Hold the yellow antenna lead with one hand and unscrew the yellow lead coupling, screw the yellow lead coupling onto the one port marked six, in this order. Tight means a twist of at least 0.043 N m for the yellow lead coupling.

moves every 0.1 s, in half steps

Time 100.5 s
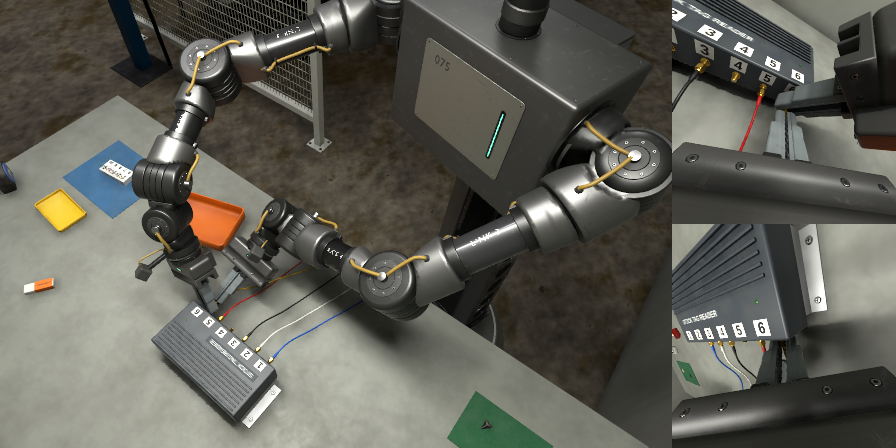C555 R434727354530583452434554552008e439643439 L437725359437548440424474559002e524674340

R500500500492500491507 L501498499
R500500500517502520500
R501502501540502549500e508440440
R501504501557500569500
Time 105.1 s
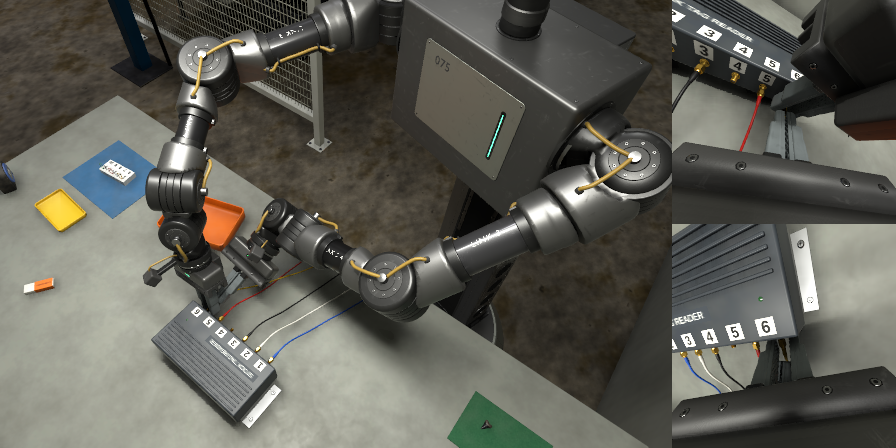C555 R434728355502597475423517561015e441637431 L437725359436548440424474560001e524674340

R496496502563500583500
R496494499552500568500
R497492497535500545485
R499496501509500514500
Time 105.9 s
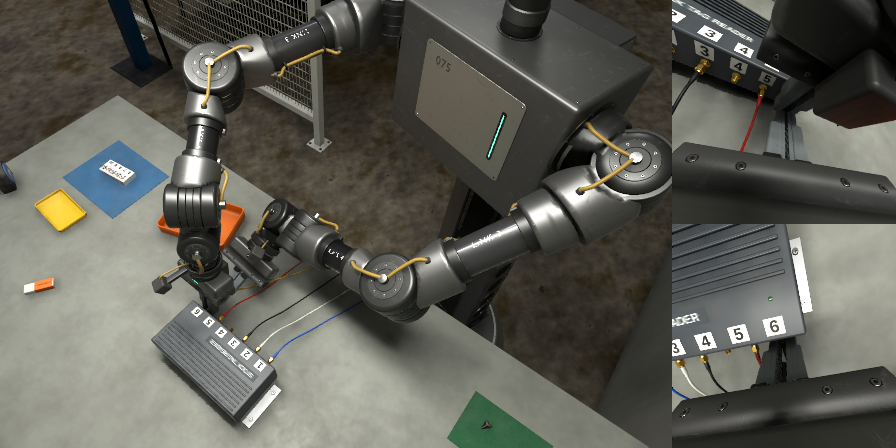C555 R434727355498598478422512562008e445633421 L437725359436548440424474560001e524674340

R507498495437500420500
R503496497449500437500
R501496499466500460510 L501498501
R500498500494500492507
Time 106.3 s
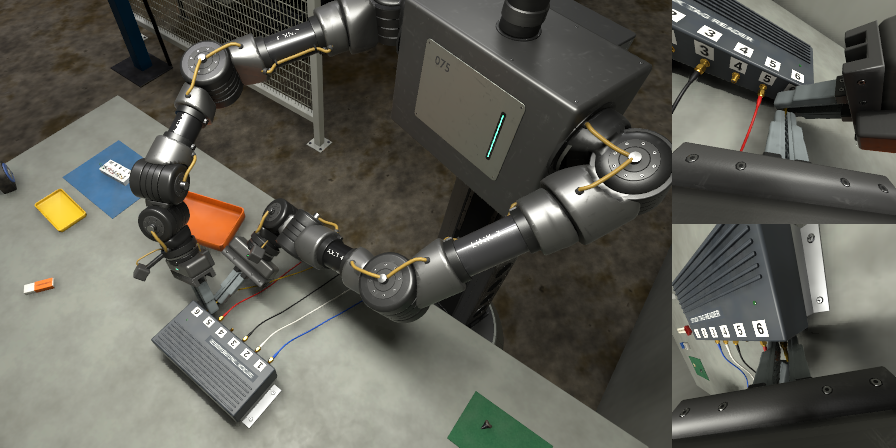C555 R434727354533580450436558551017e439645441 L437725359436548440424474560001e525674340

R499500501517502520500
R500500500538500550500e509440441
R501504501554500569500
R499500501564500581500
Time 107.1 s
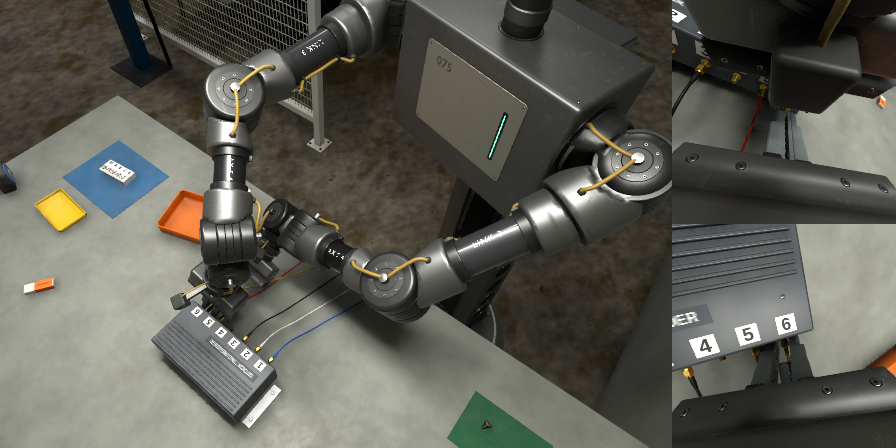C555 R433727355464593504426468559014e456632405 L437725359436548440425474560001e524674340

R500502503486500482500
R504504501462500450500
R507504498447500430500 L501500501
R508504497438500419500
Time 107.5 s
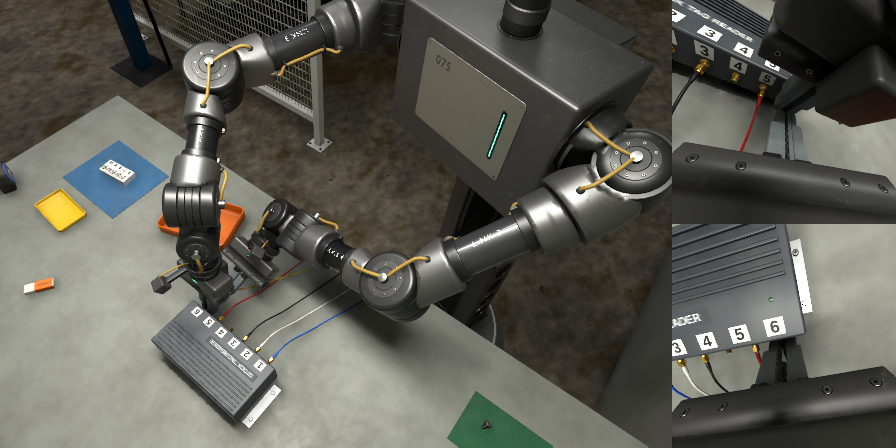C555 R434727355498598478422512562008e445633422 L437725359436548440424474560001e524674340

R507502495439500422500
R504500498449500437500
R504500498468500458510
R501500501492502491507 L501498501
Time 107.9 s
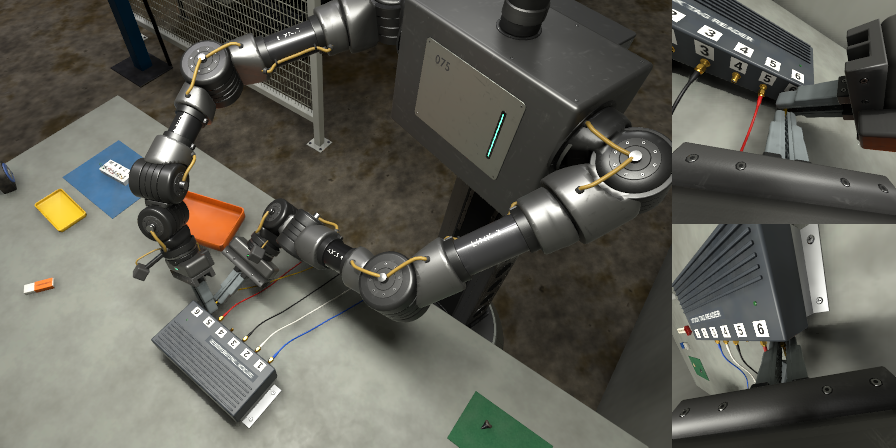C555 R434727354533580451436557551010e439645440 L437725359436548440424474560001e525674340

R501502501515502519500
R500502500538500550500e509440444
R500502500555500570500
R499500501564500581500
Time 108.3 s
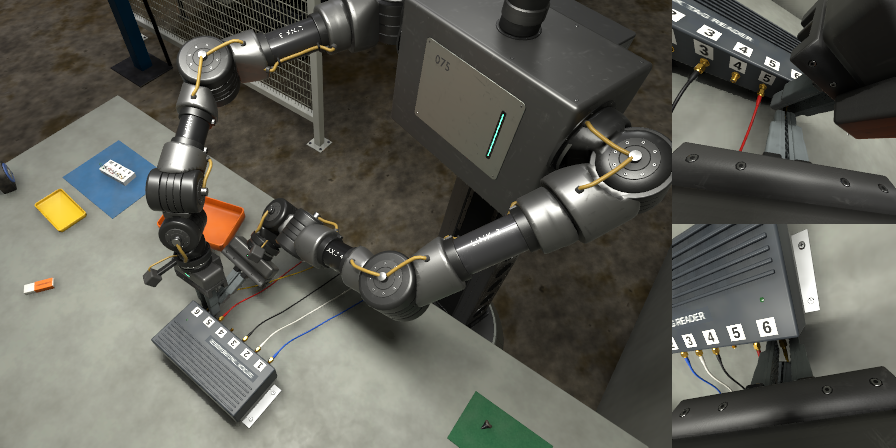C555 R434728355501597475423517562015e441637431 L437725359436548440424474560001e524674340

R496498502564500581500
R496494502551500566500
R496494502534500546485
R499498504509500514500
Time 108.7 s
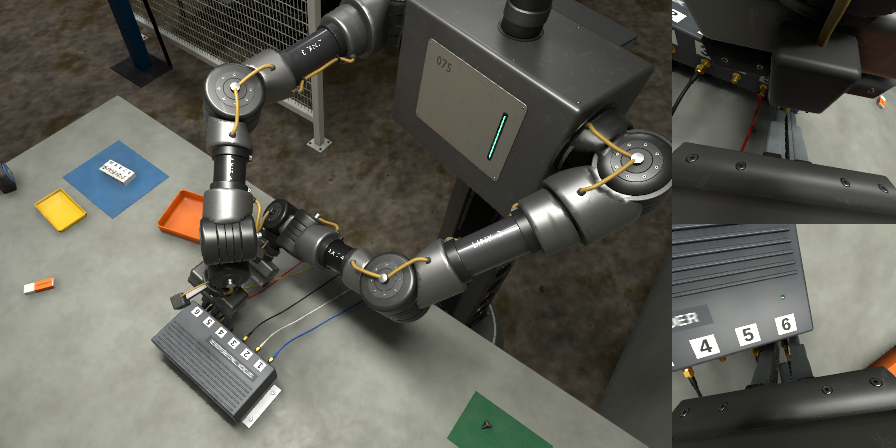C555 R433727355464593504426468559011e456632405 L437725359436548440425474560001e524674340

R500502503488500481500
R504504501464500450500
R507504498447500430500 L501498501
R508504497437500420500
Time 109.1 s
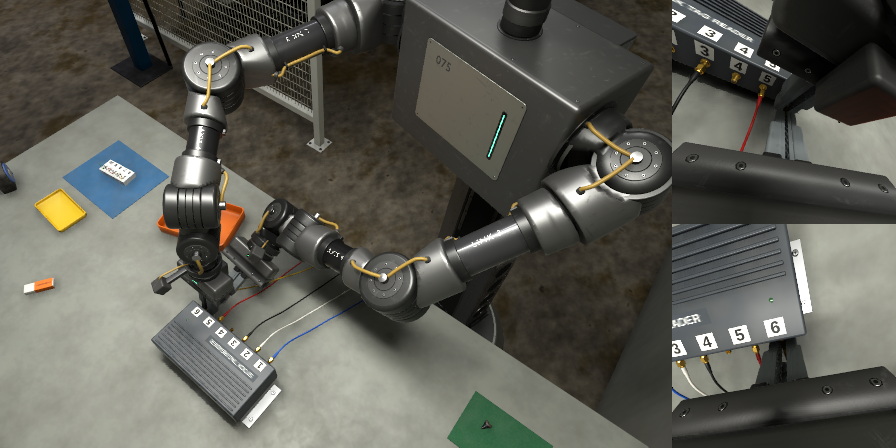C555 R434727355497598479422511562008e445633421 L437725359436548440425474560001e524674340

R508502497437500420500
R504500498448500435500
R504500498466500457500
R501500501483502477500 L501498501
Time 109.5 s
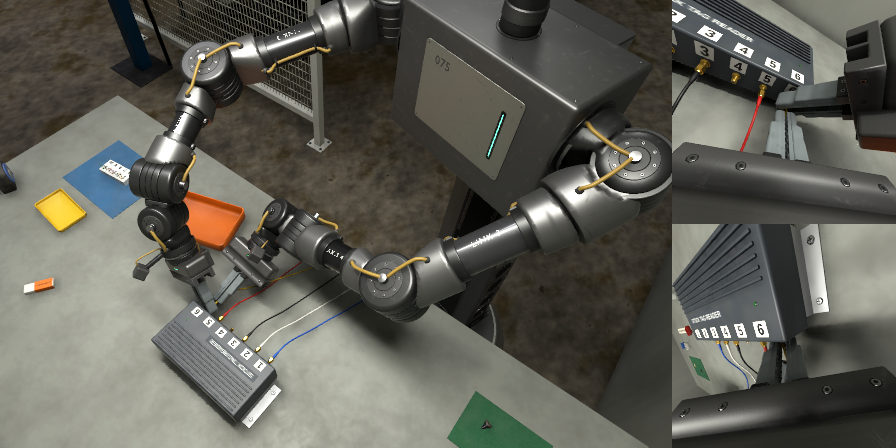C555 R434727354532581451435556551008e439645441 L437725359436548440424474560001e525674339

hold
R501500501499500499500
hold
hold
R501502501511500512510
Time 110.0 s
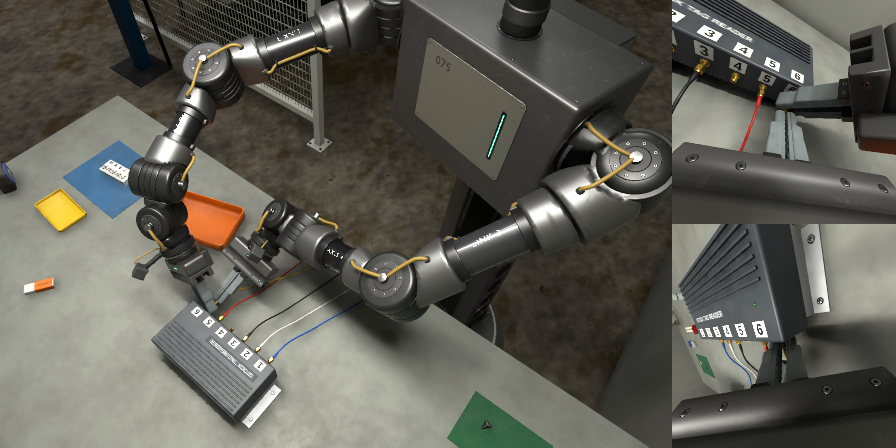C555 R434727354534579449437560550008e439646442 L437725359436548440424474560001e524674340

R500502503523500528507
R501502501540500551500
R500500503554500569500e527426401
R499500501563498580500
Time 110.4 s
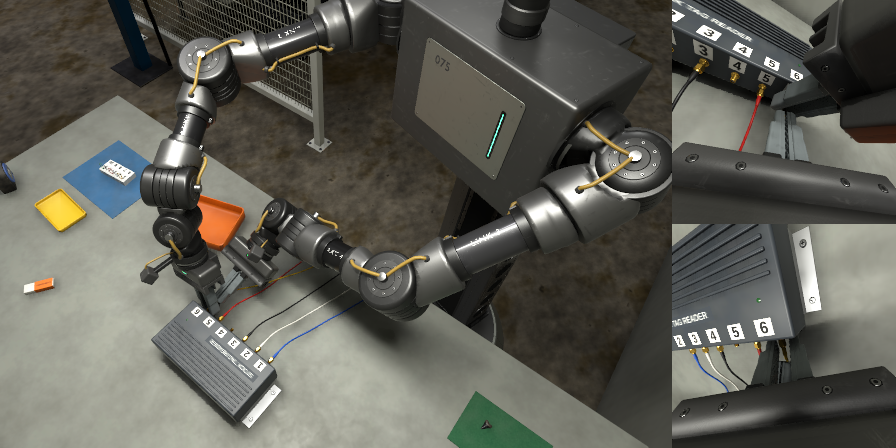C555 R434728355514593465426533559015e441637431 L437725359436548440424474560001e524674340

R496496502563498580500
R497494500551500566500
R496494502534500546485
R497498503509500514500
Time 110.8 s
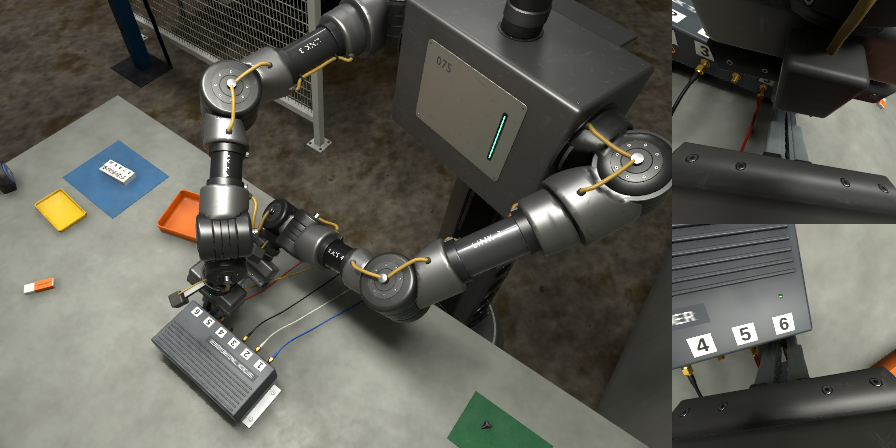C555 R433727355465594503425470559008e455632405 L437725359436548440424474560001e524674340

R501500501486500482500 L500500503
R503502500461500450500
R505502497446500431500 L501500501
R507500495438500419500
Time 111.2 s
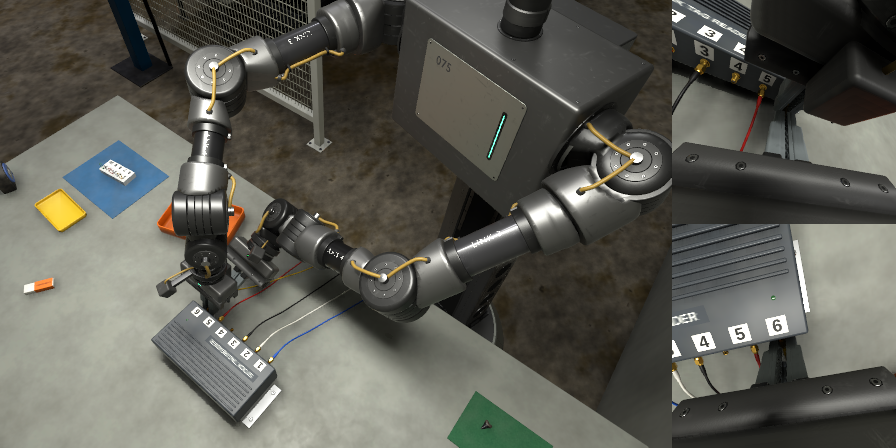C555 R434727355484598489422495562008e445633422 L437725359436548440425474560001e524674340

R505498497439500422500
R503498497449502437500 L501498499
R500498500465502458510 L501498501
R499498501492502491507
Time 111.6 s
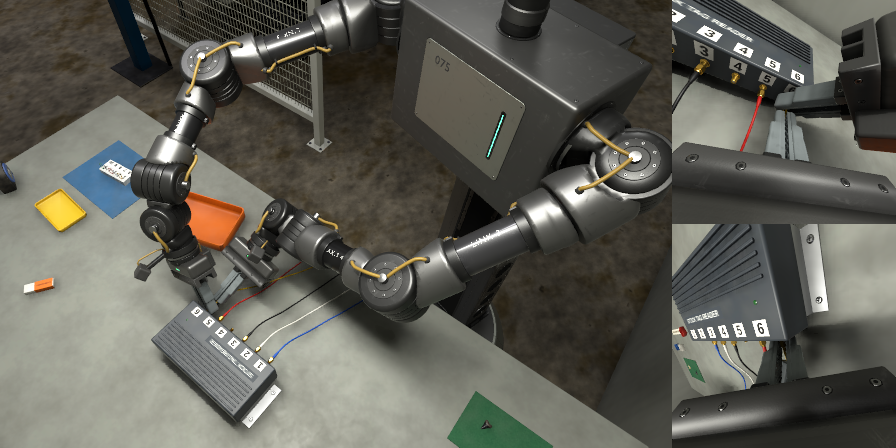C555 R434727354530583453434554552008e439645441 L437725359436548440424474560001e524674340

R499500501517500520500
R499502501541500550500
R500502500555500570500 L501500499
R499500501562500581500e555432356
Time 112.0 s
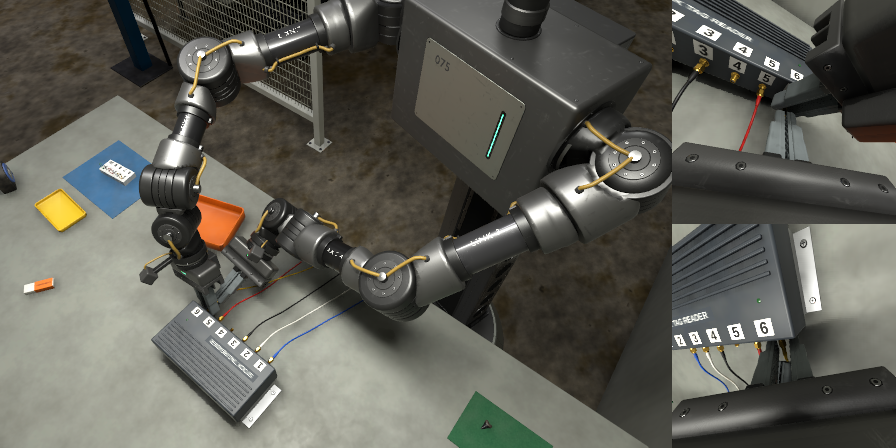C555 R434728355509595470424526560015e441637431 L437725359436548440424474560001e524674340

R497498503563500583500
R496496502551500566500
R497496500534500546485
R497498503509500514500
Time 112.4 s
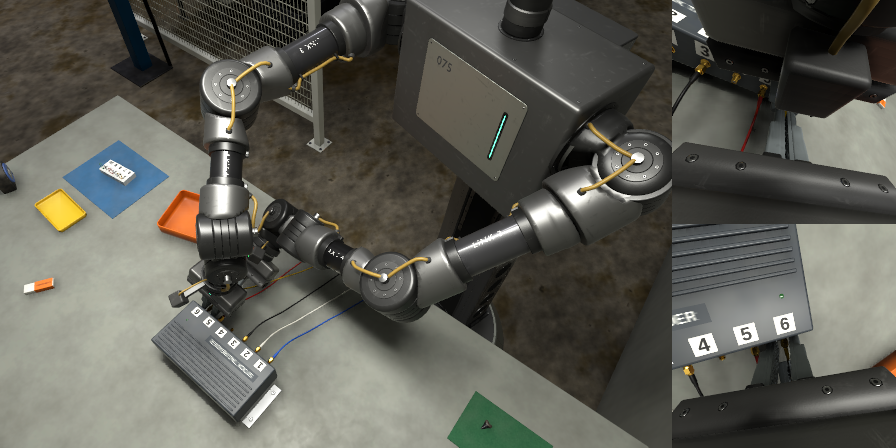C555 R433727355465594503425471559011e455632405 L437725359436548440425474560001e524674340

R500500503488500484500
R504502498464500450500
R505502497447500430500 L500500500
R507502495438500419500 L500500500
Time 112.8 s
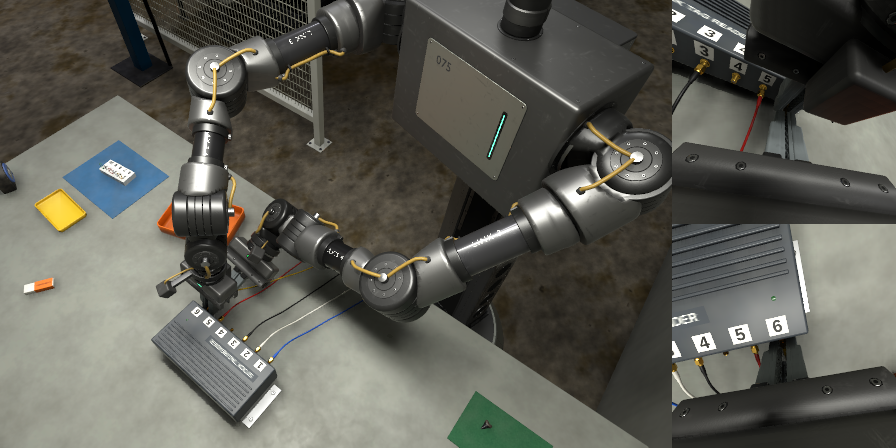C555 R434727355484598489422494562008e445633421 L437725359436548440425474560001e524674340

R505500497437500420500
R503498497449500437500
R501498499466502460510
R499500501492502491507
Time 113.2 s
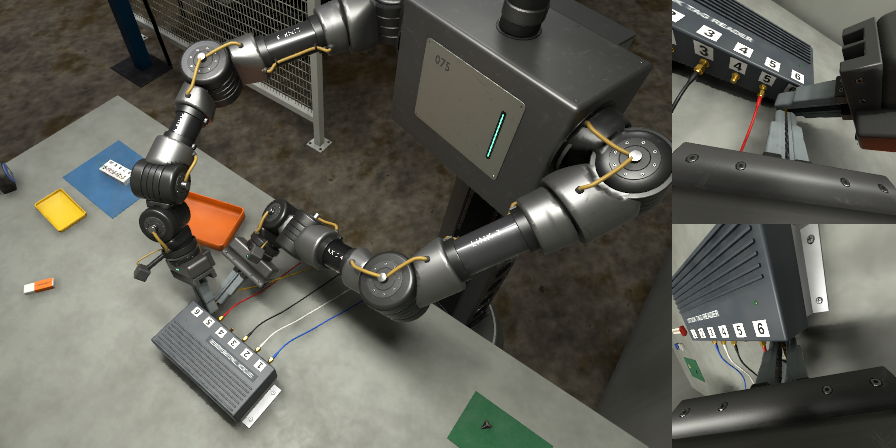C555 R434727354532581451435556551008e439645440 L437725359436548440424474560001e524674340

R499500501517502520500 L500500500
R500502500540500549500
R500504500555500570500
R499502501563500583500
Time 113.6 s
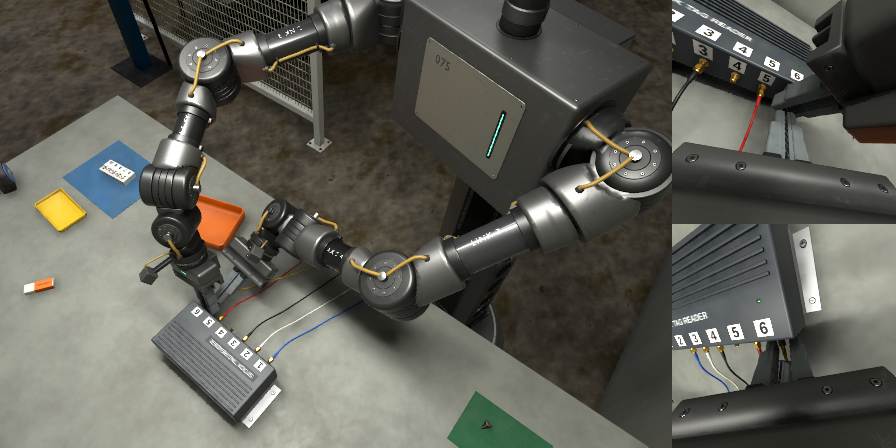C555 R434728355515592465427534559015e441637431 L437725359436548440424474560001e524674340

R496498502563500583500
R496494502552500568500e593474355
R496494502535500545485
R497498503511500512500
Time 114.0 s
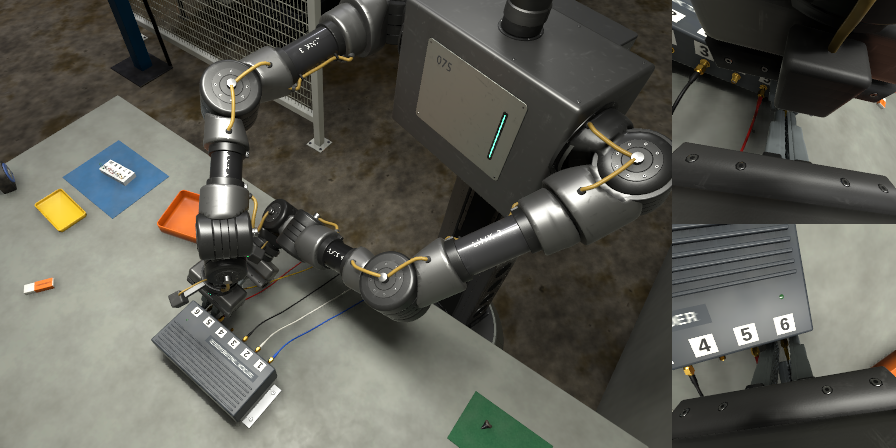C555 R433727355465594503425471559015e456632405 L437725359436548440425474560001e524674340

R500502503486500482500 L499500501
R504506501463500451500
R506504500447500430500 L500500500
R507504498438500419500
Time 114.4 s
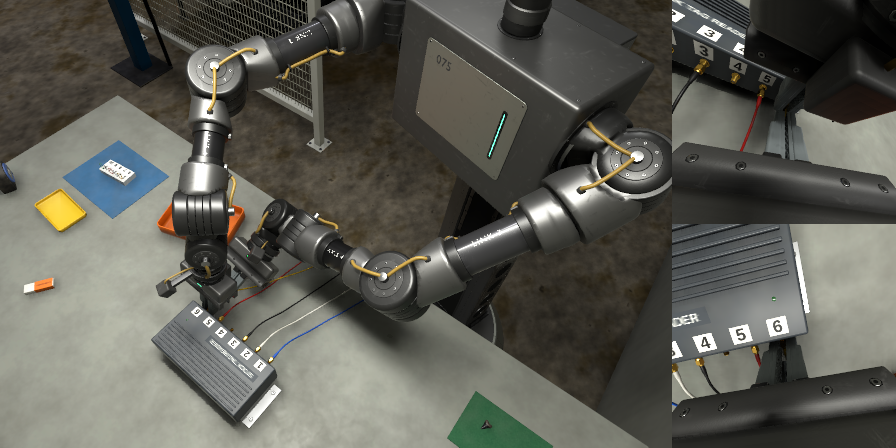C555 R433727355490598484422503562008e445633421 L437725359436548440425474560001e524674340

R505502497438500419500
R504500498449500437500
R503500500466502457500 L500500500
R501500501482502478500
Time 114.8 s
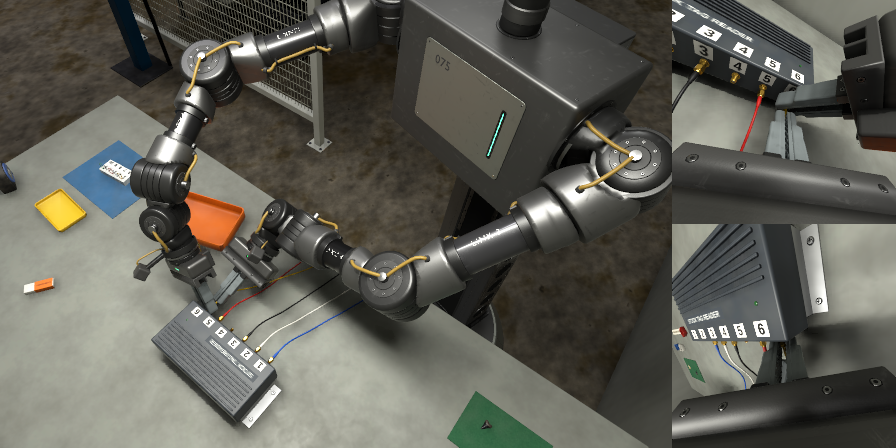C555 R434727354532581451435556551008e439645441 L437726359436548440424474560001e524674340

hold
hold
hold
hold
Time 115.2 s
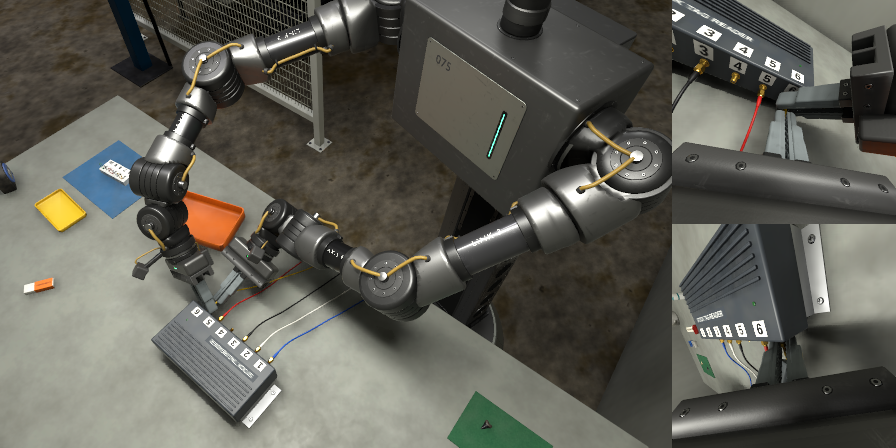C555 R434727354534578448437560549008e439646442 L437726359436548440424474560001e524674340

R500502503511500512510
R500502503524500527507
R500504503543500551500
R500504500557498569500
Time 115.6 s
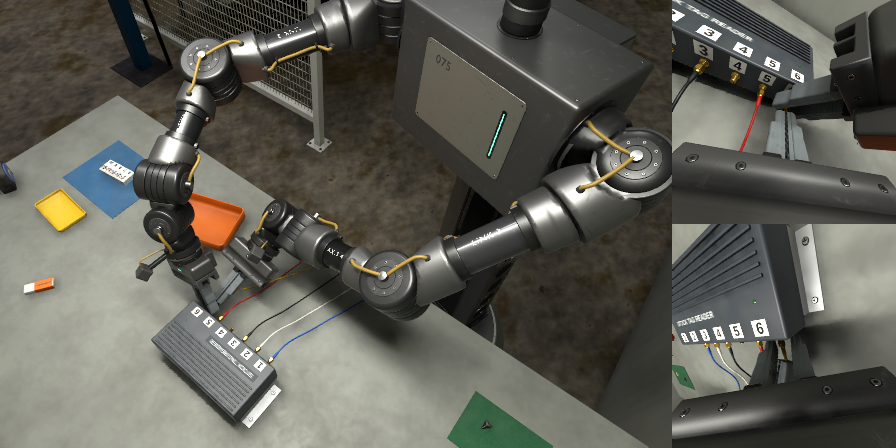C555 R434728355520590461429541557015e439641437 L437726359436548440424474560001e524674340

R497500500563498580500
R496498502562498581500
R496494502552500568500
R497494500534500546485
